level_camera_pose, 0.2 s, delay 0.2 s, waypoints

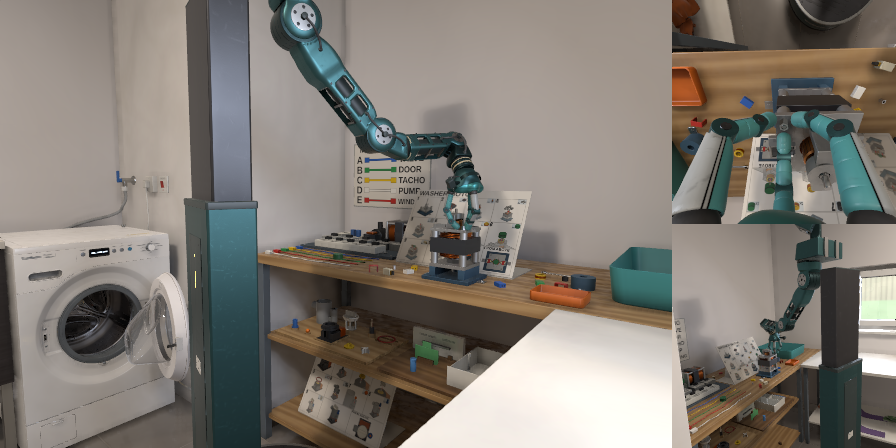R 369 124 1203, 0 100 0, -31 0 95, 21, tips 0 -19 152, 16 9 152, -16 9 153. Base. Camera 296, 0 10 99, 100 0 0
R592531551500600500469500595021t500500500i500500500m500500500 B500500500

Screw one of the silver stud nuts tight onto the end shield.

R592531551500600500439500579022i501500500m500501500
